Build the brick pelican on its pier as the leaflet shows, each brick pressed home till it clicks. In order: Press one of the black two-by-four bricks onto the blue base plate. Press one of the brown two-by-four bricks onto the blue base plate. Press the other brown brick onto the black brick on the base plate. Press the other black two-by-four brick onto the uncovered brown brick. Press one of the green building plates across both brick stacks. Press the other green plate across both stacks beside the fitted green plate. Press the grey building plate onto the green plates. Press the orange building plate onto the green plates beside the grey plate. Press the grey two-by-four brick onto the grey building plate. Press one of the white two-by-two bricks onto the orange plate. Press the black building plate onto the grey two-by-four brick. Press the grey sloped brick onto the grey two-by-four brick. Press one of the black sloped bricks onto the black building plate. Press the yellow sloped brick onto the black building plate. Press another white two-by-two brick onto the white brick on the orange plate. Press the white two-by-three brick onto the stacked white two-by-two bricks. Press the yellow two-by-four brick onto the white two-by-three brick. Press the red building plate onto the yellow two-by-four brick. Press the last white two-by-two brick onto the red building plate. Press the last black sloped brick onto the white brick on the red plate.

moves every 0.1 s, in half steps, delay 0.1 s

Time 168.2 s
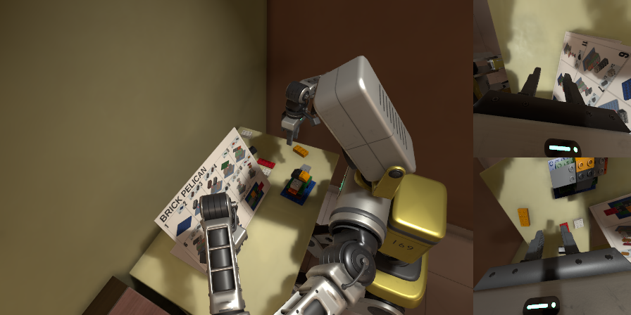C547 R540670426500600500441500419034e593636469 L481668323504600506419500558044e493632252

L478438560543504470500
L478436564543504470500
L476436564537500471500
L474440566533496475500
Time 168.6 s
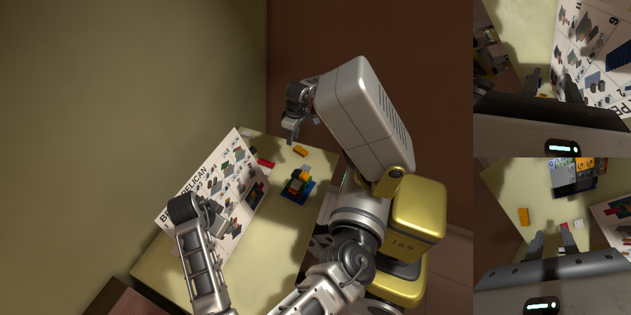C547 R540670426500600500441500419034e593636469 L476656335524591534421499561044e491632255

L469444569526492478500
L467450569520490482500e475480550
L465456573513484485500e479476550
L461462573509480489500
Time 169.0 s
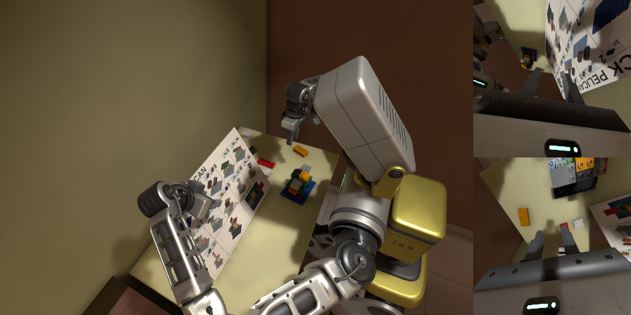C547 R540670426500600500441500419034e593636469 L470644349536577552418501557044e485629264

L457468574507478491500
L455474574503476494500
L455480574500474498500
L455484576500476502500
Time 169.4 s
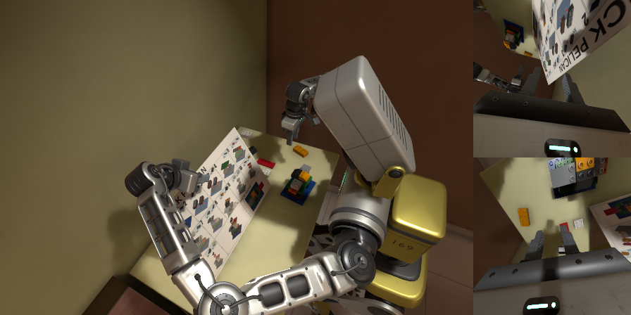C547 R540670426500600500441500419034e593636469 L461637365533572561410504544044e481625277

L453492576499480508500
L453502574497484512500
L460514562497494514500
L469524547496506516500
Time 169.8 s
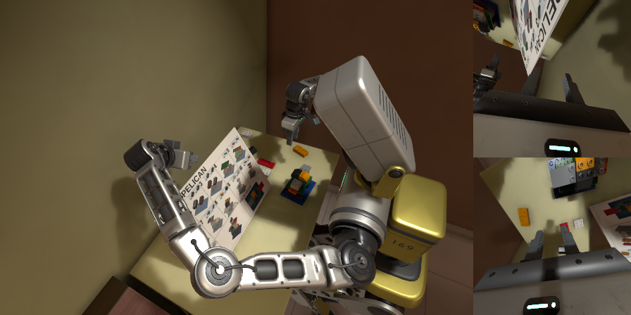C547 R540670426500600500441500419034e593636469 L451635380521574564405501530044e479621291

L477534528497516514500
L481542512495520510500
L482552494496522504500
L482562480498522498500
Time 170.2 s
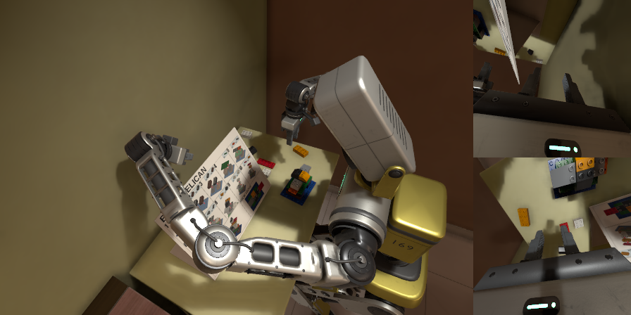C547 R540670426500600500441500419034e593636469 L445641387520578560408494538044e478622302

L479566466501518494500
L476568456503510490500e492534481
L475566451505502486500
L475562449507498487500
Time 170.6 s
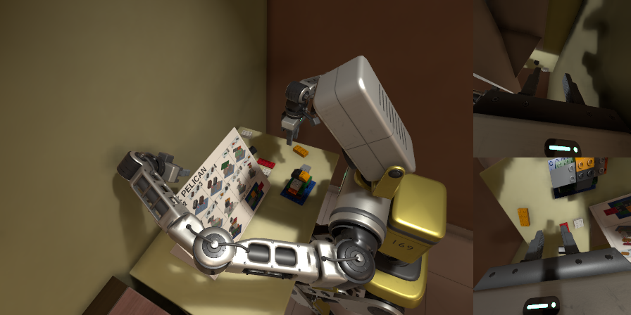C547 R540670426500600500441500419034e593636469 L441655381530577557413497550044e476629302

L475562449507496487500
L475562449507492487500
L474564453509490487500
L476566458509488487500
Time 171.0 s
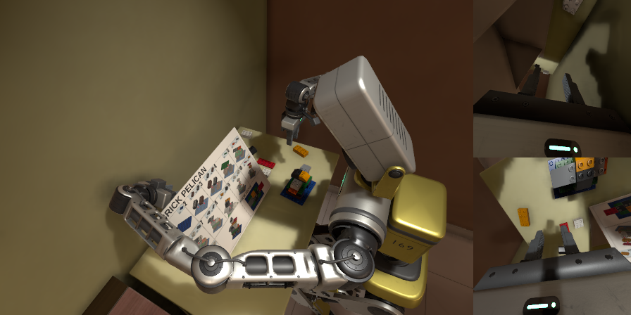C547 R540670426500600500441500419034e593636469 L436668370536570562412503547044e475638295

L477570466509486489500
L480572478511486493500
L487568493510488497500
L495562508508490501500
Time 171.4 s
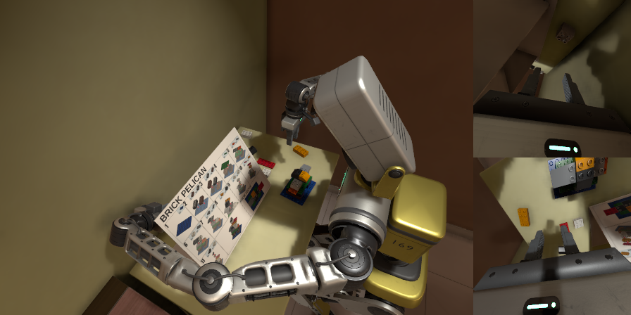C547 R540670426500600500441500419034e593636469 L431683363534562570408507539044e475648290

L502554522508492505500
L505546529505494507500
L507532527503496506500
L506518523501498506500
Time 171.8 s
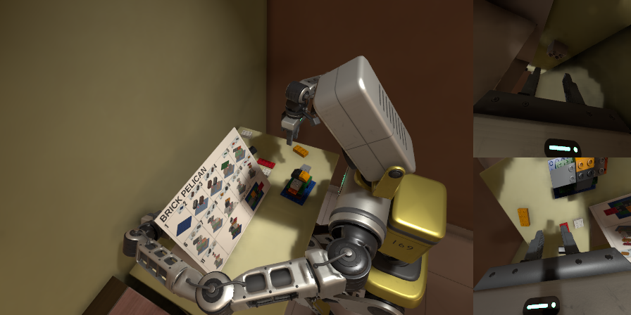C547 R540670426500600500441500419034e593636469 L431695367529559576406503533044e476655288

L503508512
hold
hold
hold
L502506498502506500503
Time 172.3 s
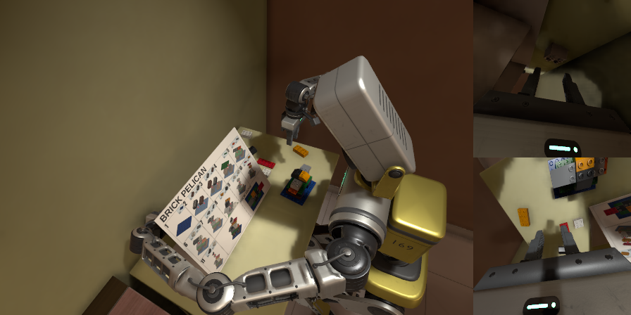C547 R540670426500600500441500419034e593636469 L432697370526559576405500533044e476656288

L503514494502514500500
L502524496
L502530498
L500534500
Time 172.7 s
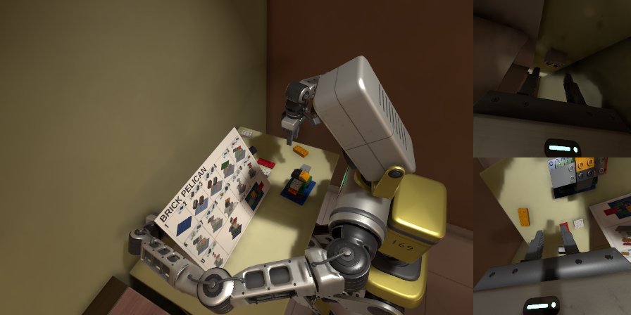C547 R540670426500600500441500419034e593636469 L432700369531558575408500538047e476657291

L498530500
L500522500
L500514500
hold
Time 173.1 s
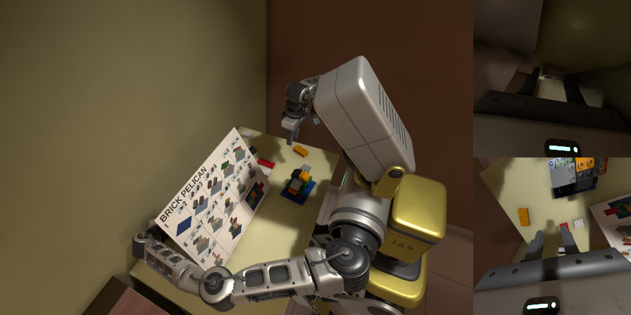C547 R540670426500600500441500419034e593636469 L432706369531558575408500538047e476660293

L500502500
L500500500500500500460
L500500500500500500460
L500500500500500500462
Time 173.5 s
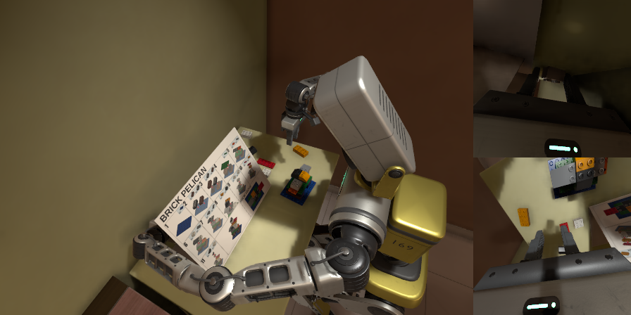C547 R540670426500600500441500419034e593636469 L432707369531558575408500538038e477661293

hold
hold
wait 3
L500490500
L500476500
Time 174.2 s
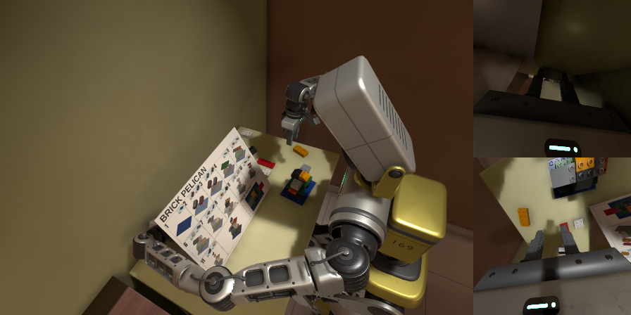C547 R540670426500600500441500419034e593636469 L432707369531558575408500538031e476661293

L500458500
L500446500
L500442500e495466489
L500444500
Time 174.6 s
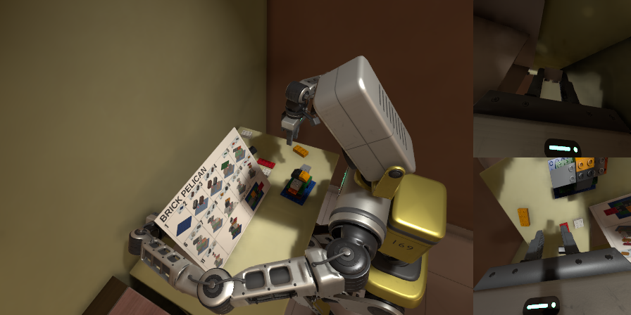C547 R540670426500600500441500419034e593636469 L432698369531558575408500538031e476657291

L500452496502500500500
L499458488508500499500
L496454478514498497500
L491446469520498496500
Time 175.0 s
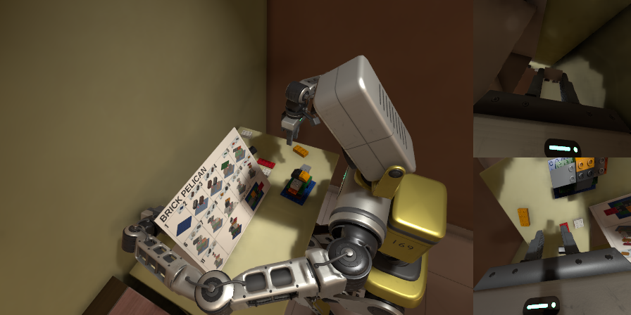C547 R540670426500600500441500419034e593636469 L432687367531555577408499538031e476652288

L486438460522498496500
L480432454520500496500
L478428456518500496500
L476426458516500496500
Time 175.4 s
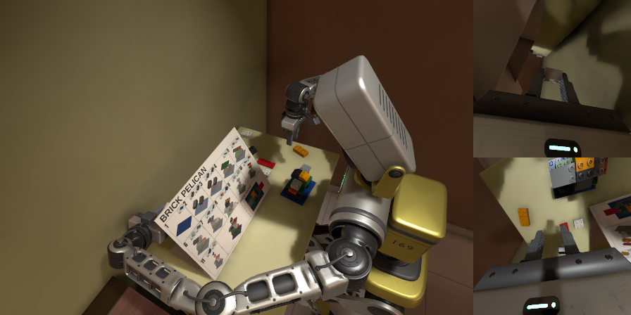C547 R540670426500600500441500419034e593636469 L428674359532542585407496537030e477651282

L479424464512502497500
L487420469508504499500
L498420480504506500500
L507424489500508502500
